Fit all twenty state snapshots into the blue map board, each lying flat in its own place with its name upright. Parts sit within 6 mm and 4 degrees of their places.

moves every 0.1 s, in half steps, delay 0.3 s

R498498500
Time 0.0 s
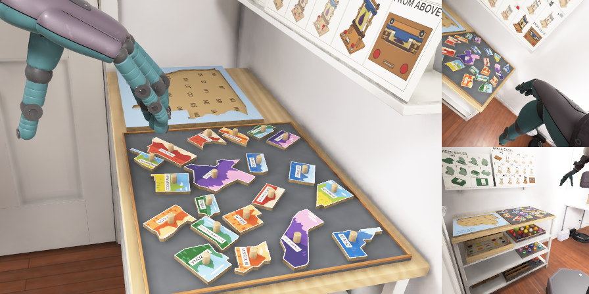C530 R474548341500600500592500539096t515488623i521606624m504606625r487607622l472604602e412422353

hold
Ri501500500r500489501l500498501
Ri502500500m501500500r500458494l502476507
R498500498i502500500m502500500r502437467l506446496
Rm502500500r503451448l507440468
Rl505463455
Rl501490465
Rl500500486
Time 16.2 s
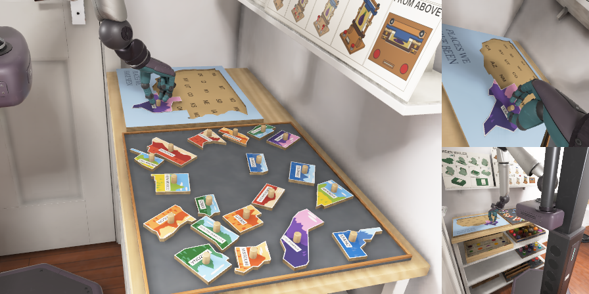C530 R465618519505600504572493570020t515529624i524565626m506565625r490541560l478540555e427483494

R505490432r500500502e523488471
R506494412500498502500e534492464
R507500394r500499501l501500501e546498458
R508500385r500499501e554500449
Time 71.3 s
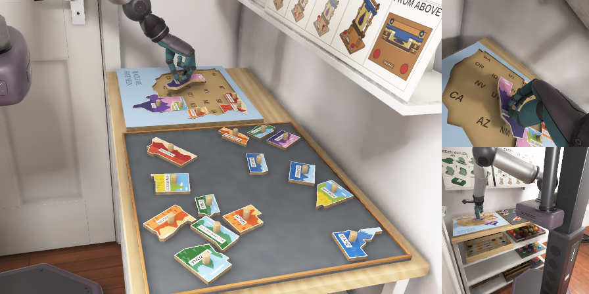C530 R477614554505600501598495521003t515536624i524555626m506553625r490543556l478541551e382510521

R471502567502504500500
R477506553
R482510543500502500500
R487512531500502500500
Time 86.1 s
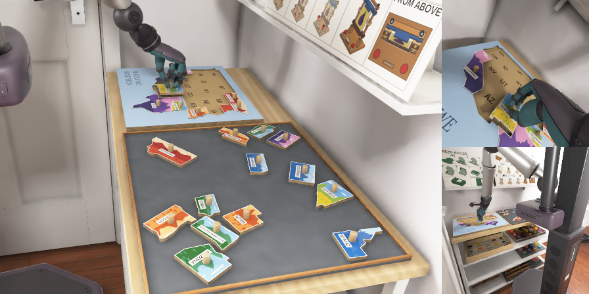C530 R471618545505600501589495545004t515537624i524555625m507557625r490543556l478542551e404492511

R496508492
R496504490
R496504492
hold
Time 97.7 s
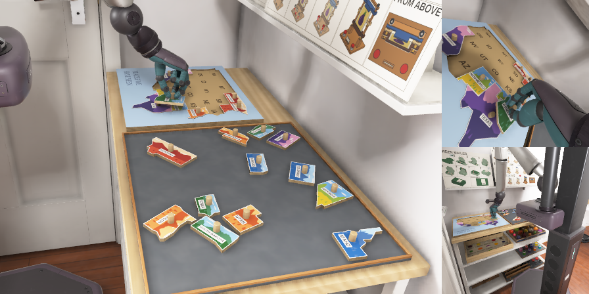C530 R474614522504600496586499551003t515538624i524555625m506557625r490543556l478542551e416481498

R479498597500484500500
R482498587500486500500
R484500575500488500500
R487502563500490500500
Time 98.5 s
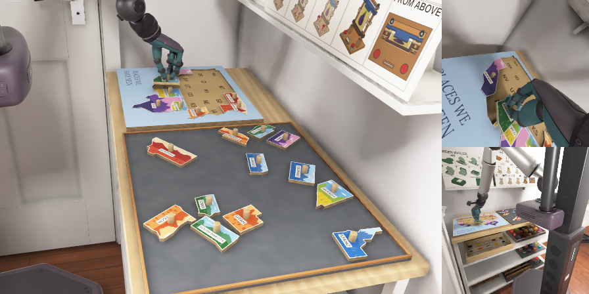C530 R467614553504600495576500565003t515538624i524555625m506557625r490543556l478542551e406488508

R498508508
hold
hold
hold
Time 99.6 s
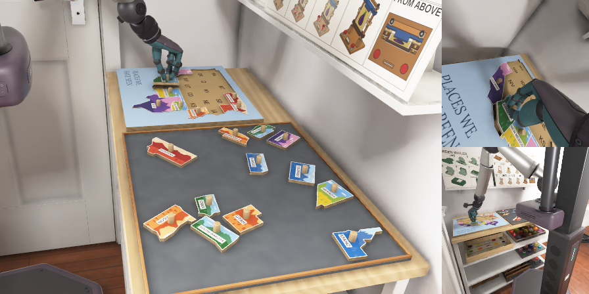C530 R466617559504600496574500567003t515538624i524555625m506557625r490543556l478542551e406492511

R498502498496492498500
R496508498494486496500
R496512498494486496500
R498512498498492496500
hold
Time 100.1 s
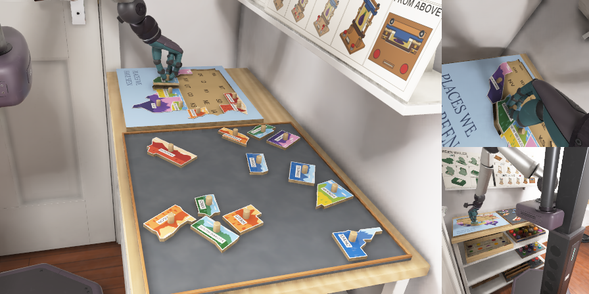C530 R466617558505600495574500568003t515538624i524555625m506557625r490543556l478542551e406492511

R500502500
hold
R498500500
R498506496508500502500
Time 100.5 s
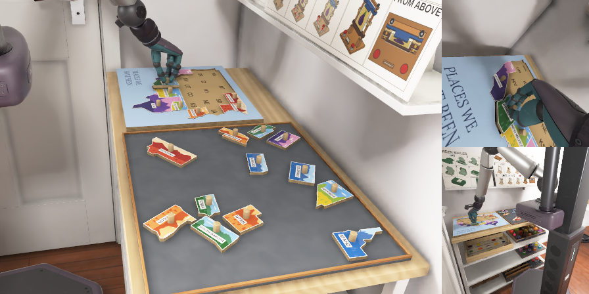C530 R466619558507599493569500572003t515538624i524555625m506557625r490543556l478542551e407493511

R498510492514500501500
R497510488514500501500
R496506490510500500500
hold
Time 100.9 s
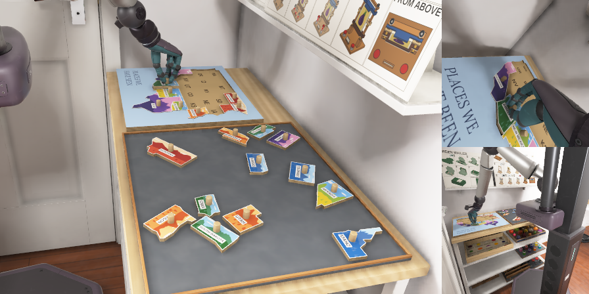C530 R466621558507600496569498572003t515538624i524555625m506557625r490543556l478542551e410493511

R498500496
hold
hold
Rt500504499i500498499m500497499
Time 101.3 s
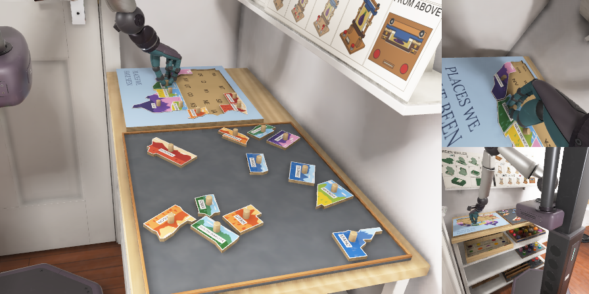C530 R466621558507600501569494572003t515538624i524555625m506557625r490543556l478542551e412493510

R500498498t500499500i500499500m500500501
R500496498t500498500i500502500m500502500
R498494498t500496500i500504500m500504500
R498488496t500494500i500509500m500507500r500499502l500499501
R500478496t500494500m500506500r500500504l501497503
R504472494m500502500r500499504l501498505
R507470490
R517476475502502500500r500497504l500500502
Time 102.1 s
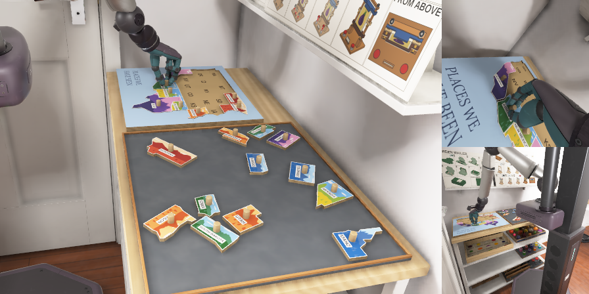C530 R465621558507600501569495572012t515533624i524560625m506562625r490543557l478541551e412493509

R528482461502504500500r500498505l500500502
R545490438502506500500r500498503
R560494423500506500500r500500502l500500502e560486463
R571498406500508500500
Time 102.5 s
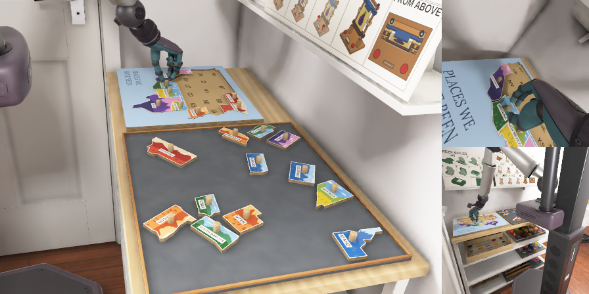C530 R467616555507600501570494571020t515529624i524565625m506564625r490540562l478539556e414488505

R577498398502508500500r500501501l501500502
R581498392502510500500
R583498392502510500500
R581500392502508500500
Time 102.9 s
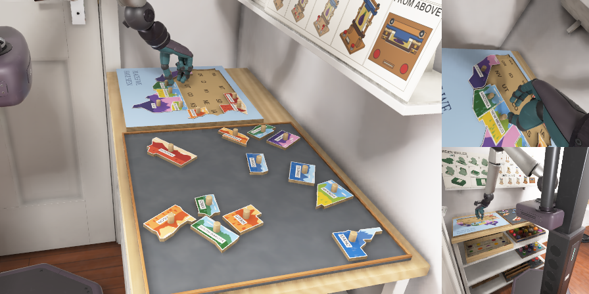C530 R478615542507600501573494568020t515529624i524565625m506564625r490540565l478539558e426486498

R581498392502508500500
R581498392502508500500
R583498392502510500500
R583498392502510500500
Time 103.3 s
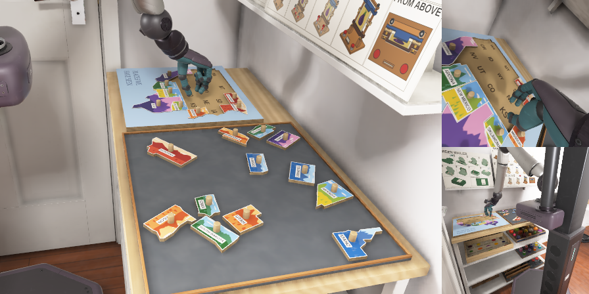C530 R493615523507600502576493564020t515529624i524565625m506564625r490541566l479539559e441484484

R583498392502510500500
R581498392502510500500
R581498392502510500500
R581500392502510500500
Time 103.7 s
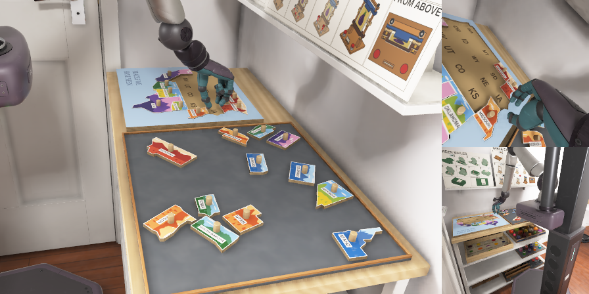C530 R507615505507600502580493560020t515529624i524565625m506564625r490541566l479539559e452485467

R583498392502508498500
R583498392500508498500
R581498392500508500500
R581498394502510500500
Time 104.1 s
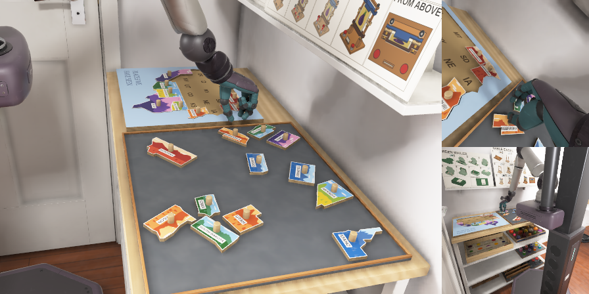C530 R522615486508600503583492555020t515529624i524565625m506564625r490541566l479539559e460488447

R581500392502510500500
R581498394502510498500
R581498394502510498500
R579496396502510498500e485612353
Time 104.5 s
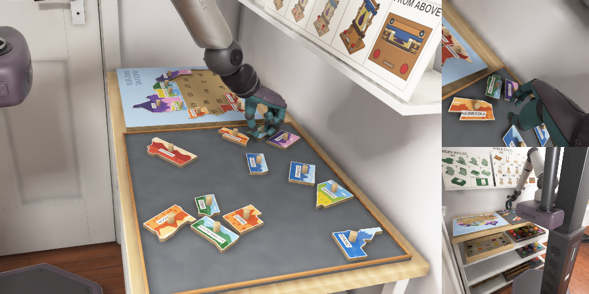C530 R536615467508600503586492550020t515529624i524565625m506564625r490541566l479539559e464496422

R573496402502508500500e482612379
R566496413502508500500e484598415
R556496423502506498500
R549500436502506498500
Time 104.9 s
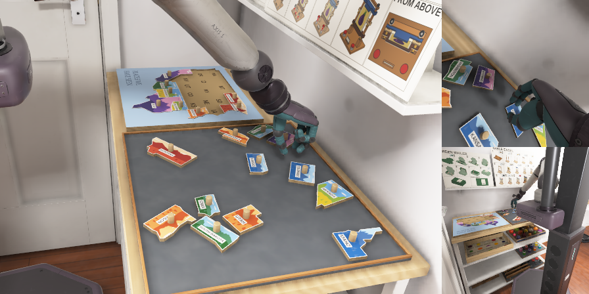C530 R549615451508600503588491546020t515529624i524565625m506564625r490541566l479539559e463509402

R543500444
R536502454500504500500
R528506463500504500500
R519508473
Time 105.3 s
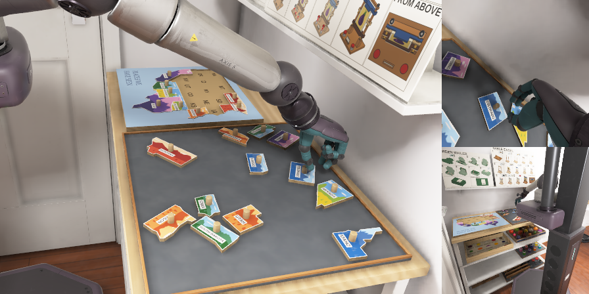C530 R560615437508600504590491542020t515529624i524565625m506564625r490541566l479539559e460524389

R513508481
hold
R502500496
R498500500
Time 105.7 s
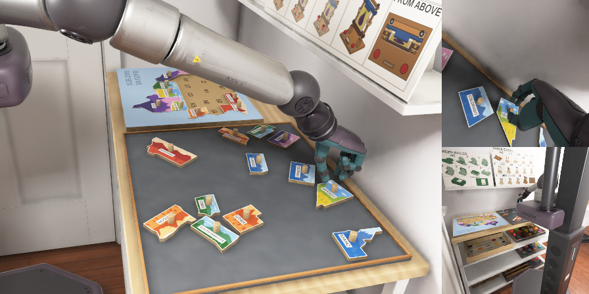C530 R566617429508600504591491540020t515529624i524565625m506564625r490541566l479539559e461532388

hold
hold
hold
hold
R498496504
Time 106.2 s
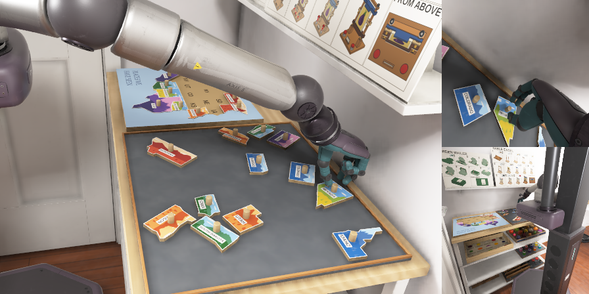C530 R567617428508600504591491540020t515529624i524565625m506564625r490541566l479539559e461533388

R498496506
hold
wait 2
R496508500t500503501i500495500m500496500
R496518500m500495500
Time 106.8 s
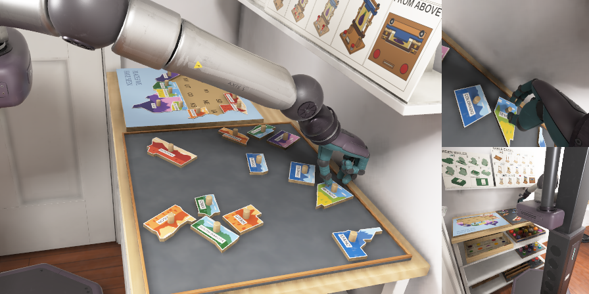C530 R567617428508600504591491540020t515529624i524565625m506564625r490541566l479539559e461533388

R496524500t500504500i500494500m500495500
R498518500t500506500i500494500m500495500
R498510500i500494500m500495500
Rt500505500i500494500m500495500
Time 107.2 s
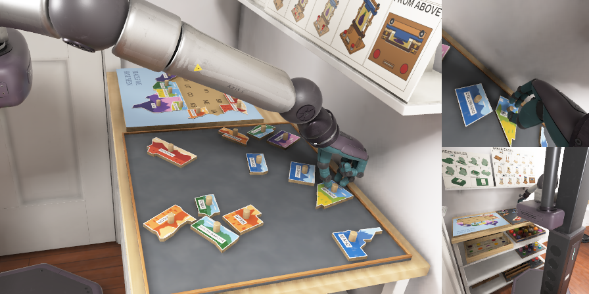C530 R567620428508600504591491540012t515532625i524560626m506559625r490541566l479539559e461534389

Rt500502499i499498499m500499499
Rt501506498i499497499m500498499r500500499
Rt501511497i498496498m500497498r500500497l500500498
Rt501511497i499495498m500496498
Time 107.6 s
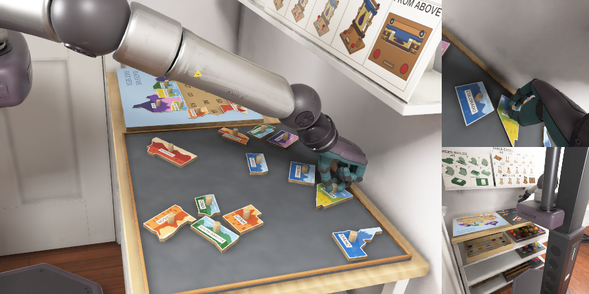C530 R567621428509600504591491540005t515535625i525555626m506556626r490541566l479539559e461535389

Ri498494498m500495498r500500497l501500497
R498492502r500500497
R498480502l501501498
R496468502r500500497l500500498
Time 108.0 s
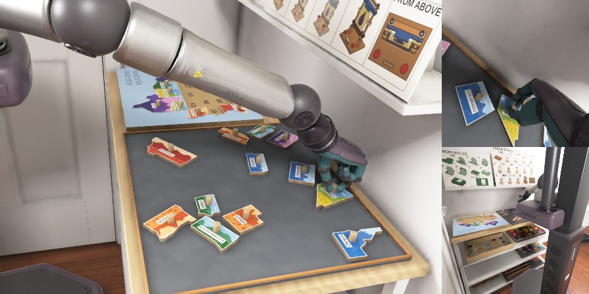C530 R567621428508600504591491540003t515537624i524555626m506556625r490540563l479539557e461535389

R494460506
R489462517500502498500r500500497l500500498e498464502
R480470533e498454508
R469480554500504500500e505440524
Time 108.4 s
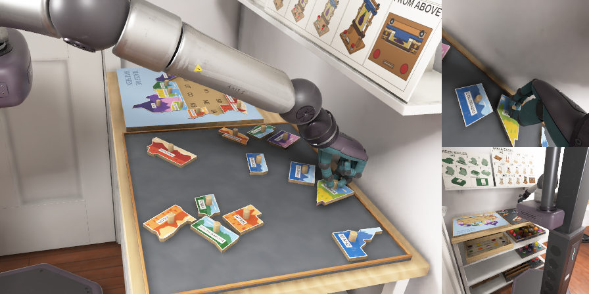C530 R566617429508600504591491540003t515537625i524555626m506556625r491540560l479539554e461532388

R456488576500504500500r499501498l500501498e512420547
R445496593500504500500
R435500605500504500500
R431500612500506502500r500502499l500501499
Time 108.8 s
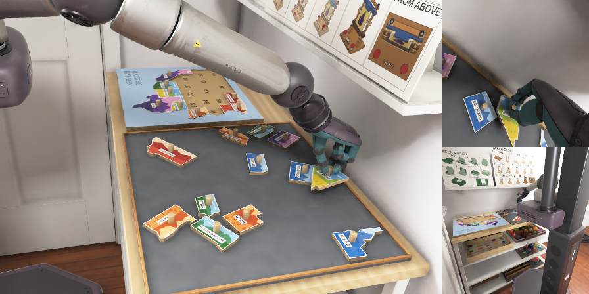C530 R562613437509600504592490538003t515537625i524555626m506556625r490541558l479540552e461522392

R430498614500506502500
R431496612500508500500
R433494607498508500500
R435494607498508498500
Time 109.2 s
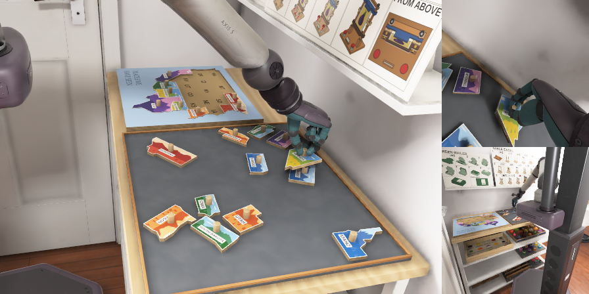C530 R551614456508600504593491536003t515537625i524555626m506556625r490542556l478541551e466501419

R435496609498506500500
R433498611500506500500
R431498612500506500500
R431498612500506500500
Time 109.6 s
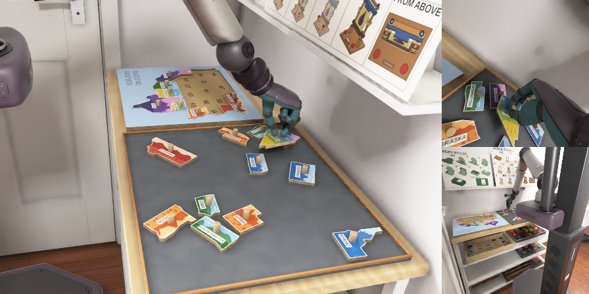C530 R539613475509600503595490531003t515537625i524555626m506556625r490543556l478541551e461491456

R432500614498506500500
R432500614498506500500
R432500614498506500500
R433498611500506500500
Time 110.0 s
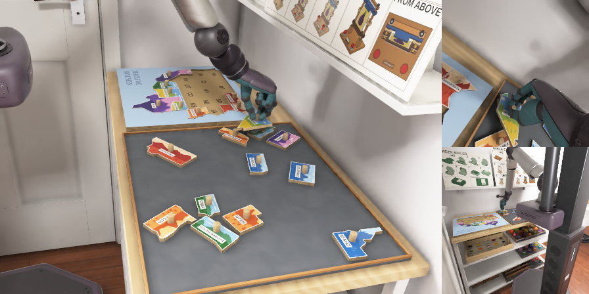C530 R528613495509600503596490528003t515537625i524555626m506556625r490543556l478541551e450491480

R433498611500506500500
R433500611500506500500
R431500612500506500500
R431500612500506500500
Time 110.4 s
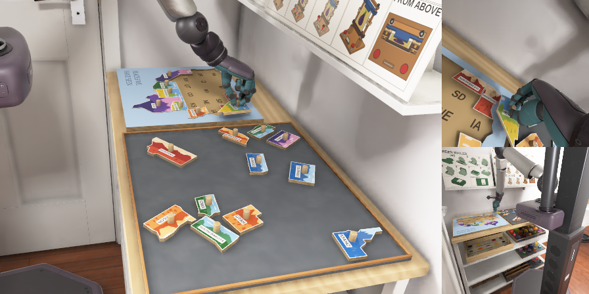C530 R516613515509600502597491524003t515537625i524555626m506556625r490543556l478541551e434493499

R433498611500506498500
R433498611500506498500
R433498611500506500500
R433498607500506500500
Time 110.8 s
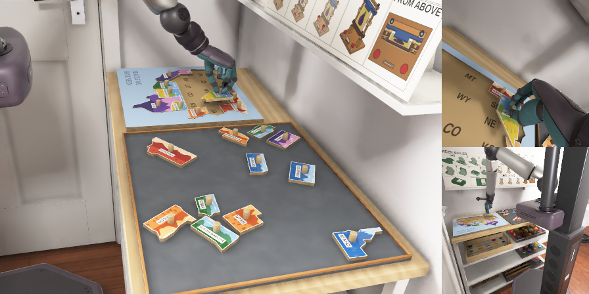C530 R505614535509600502597491520003t515537625i524555626m506556625r490543556l478541551e415500513

R439498601500506500500
R443498593e437544523
R450498585500504500500
R456500572500504500500
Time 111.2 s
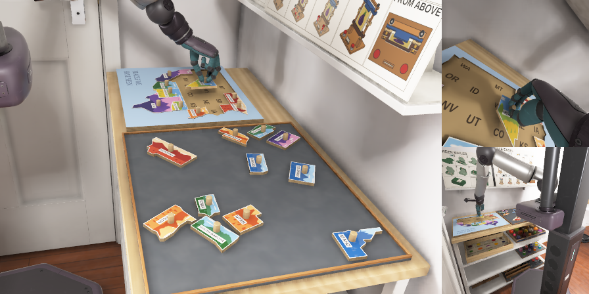C530 R493614555509600501598491517003t515537625i524555626m506556625r490543556l478541551e398509520

R461500564502504500500
R465504554502504500500
R472508543
R478512533
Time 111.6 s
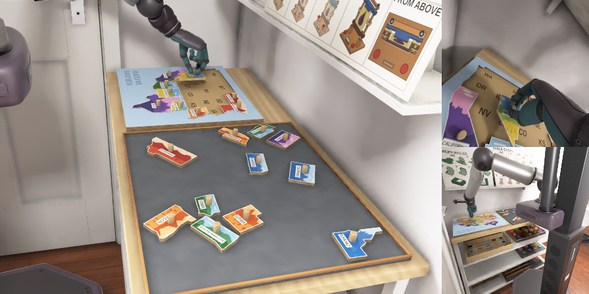C530 R486614568509600501598491515003t515537625i524555626m506556625r490543556l478541551e392514523

R485514525
R489514515
R494510506
R498506500
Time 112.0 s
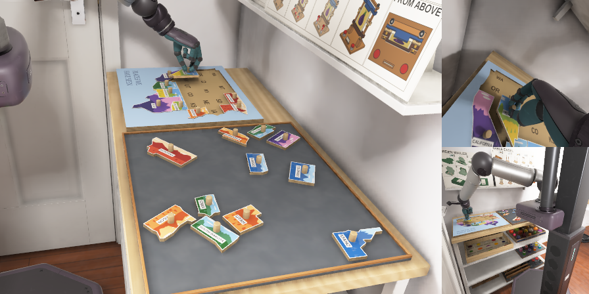C530 R481616576509600501599490513003t515537625i524555626m506556625r490543556l478541551e388520524

hold
hold
hold
hold
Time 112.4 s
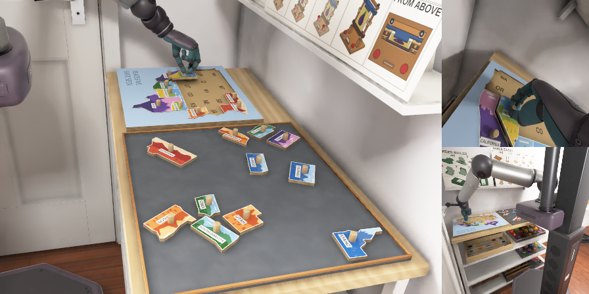C530 R480618577509600501599490513003t515537625i524555626m506556625r490543556l478541551e388522525

R498498498500502500500
hold
R500500498502500502500
R500506498
R502510496
R498512498
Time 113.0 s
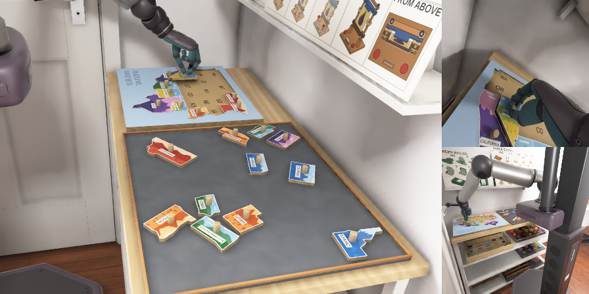C530 R480618577509600501599491512003t515537625i524555626m506556625r490543556l478541551e388522525

R496510498500498500500
R494506498
R496504498
hold
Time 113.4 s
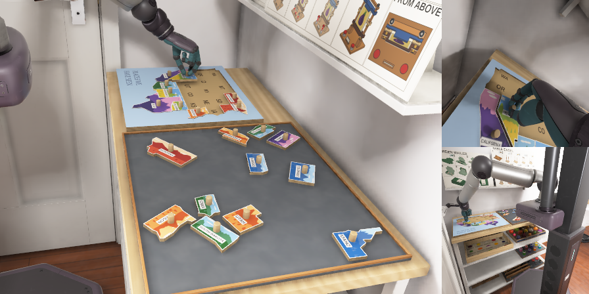C530 R480620577509600502599491513003t515537625i524555626m506556625r490543556l478541551e389523525

R498500498
hold
hold
Rt500505499i500497499m500497499
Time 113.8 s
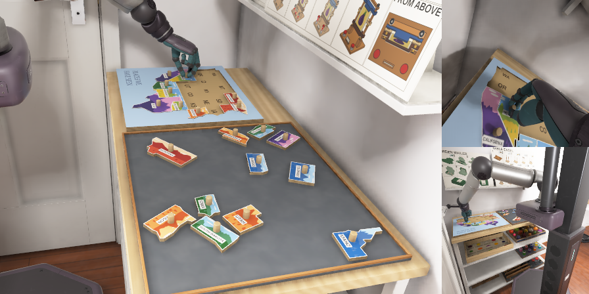C530 R480621577509600502599491514004t514536625i524556626m506556626r490543556l478541551e389524525

R498498498t500499500i500499500m500499500
R498496498t500498500i500502500m500502500
R498494498t500496500i500504500m500504500
R498488498t500492500i500510500m500509500r500499502l500499501
R500480498t500494500i500510499m500509500r500497503l501498505
R502476494i500505499m500505499r500498506l500499504
R501474486t501500500i500500499m500500499r500499504l500499503
R503478470m500499500l500499504
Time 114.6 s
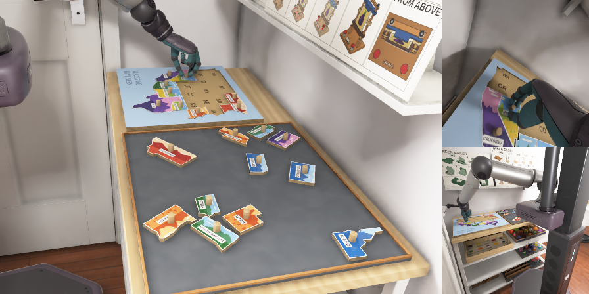C530 R480619577508600502599491514020t514530625i524564626m506564626r490541558l478540552e388522525

R506482450i500499500r500500502l501499504
R510490421500500502500r500500502
R513494399r500500502
R516498379r500500502l500500501
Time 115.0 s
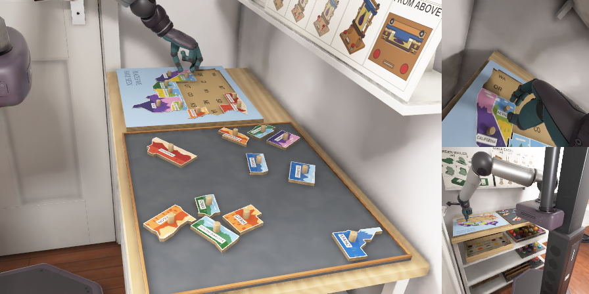C530 R480616573508600502599491514020t515529625i524565625m506565625r490540562l478539558e388518524

R518500369r500500502
R519498365r500500502
R517498363
R517498363
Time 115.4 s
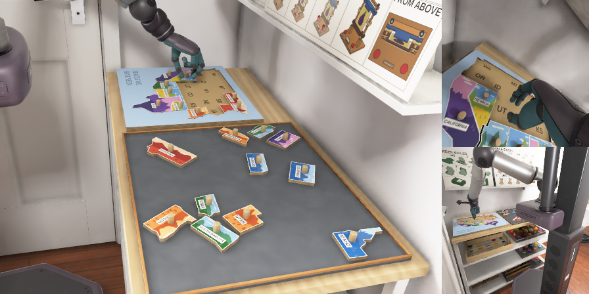C530 R483615554508600502599492514020t515530625i524565625m506565625r490540565l479539559e390508521

R517498363
R519498363498500502500
R519498363
R519498363
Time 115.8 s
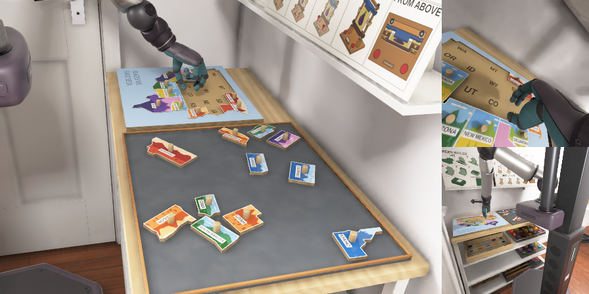C530 R486615533508600502599492514020t515530625i524565625m506565625r490540566l478539559e396501517

R517498363
R517500363e584476452
R517500363e586482450
R517500363e587486444
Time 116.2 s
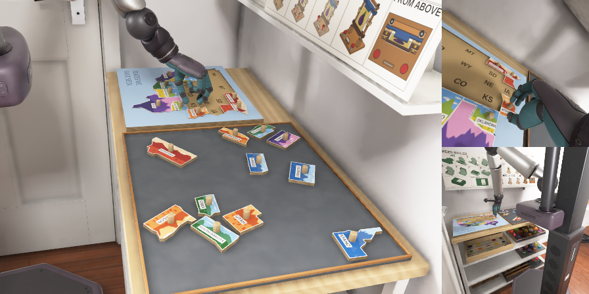C530 R490615507507600501599493514020t515530625i524565625m506565625r490540566l478539559e413491508

R517498363e589488438
R517498361500500502500e589492432
R517498363e587496428
R517498363e584500424
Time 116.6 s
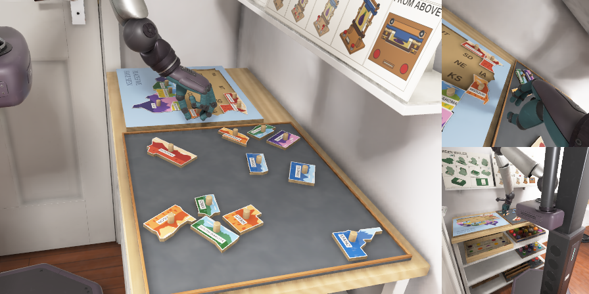C530 R493615483507600501599493514020t515530625i524565625m506565625r490540566l478539559e429488498

R517498363e580504420
R519500363e576508416
R519500363e570512414
R518500371e562512415
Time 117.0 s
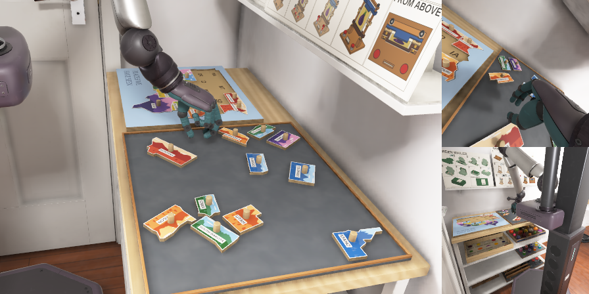C530 R496615462506600501599494514020t515530625i524565625m506565625r490540566l478539559e440488489

R516498379e554514419
R513498391e544512428
R511498401498500502500e537514436
R510500413e529514444
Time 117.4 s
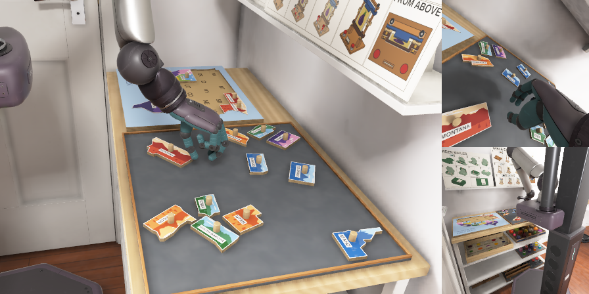C530 R500615436506600501599494514020t515530625i524565625m506565625r490540566l478539559e455490470

R508500424e526514451
R507504438e522516459
R506506450
R504508464
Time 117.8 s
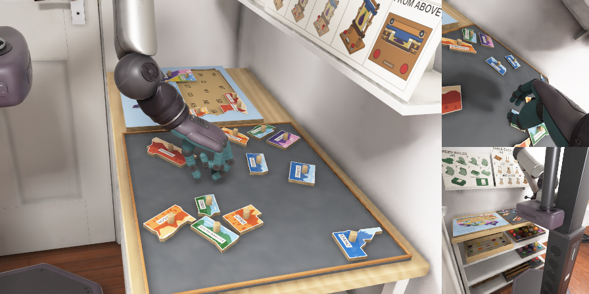C530 R501615422505600501599495514020t515530625i524565625m506565625r490540566l478539559e460492462

R503508474
R501506486
hold
hold
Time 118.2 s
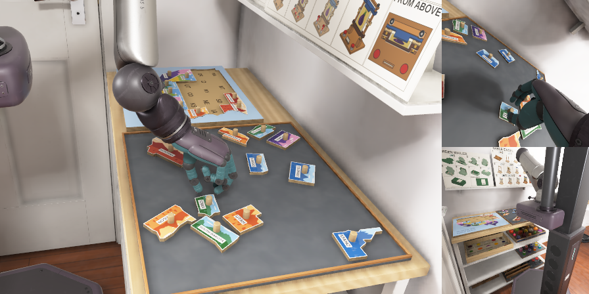C530 R503616413505600501599495514020t515530625i524565625m506565625r490540566l478539559e463494455

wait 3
R498500498
hold
hold
R498508498t500506500i500496500m500495500
R498518500
R498524500t500506500i500495500m500495500
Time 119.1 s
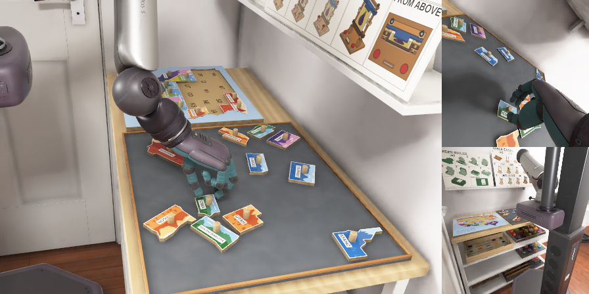C530 R503617412505600500599495514020t515530625i524565625m506565625r490540566l478539559e464496454

R498522500t500506500i500495500m500495500
Rt500505500i500495500m500495500
Ri500495500m500495500
Rt500504498i499499499m500499499
